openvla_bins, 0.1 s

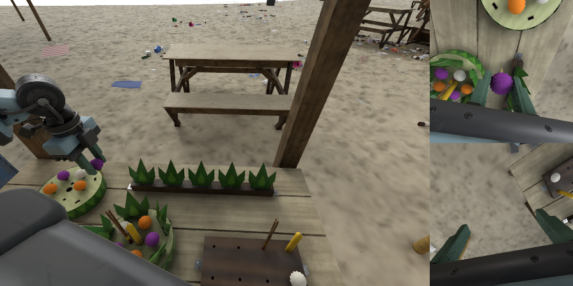R 398 160 172, 0 74 67, -92 -26 28, 110. L -322 59 507, 10 74 66, 12 -67 73, 33. Base. Head 23 42. Camera 570, 0 -74 -67

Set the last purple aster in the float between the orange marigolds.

128 128 128 128 128 128 255 110 131 127 128 126 127 71 128 128 128 128 128
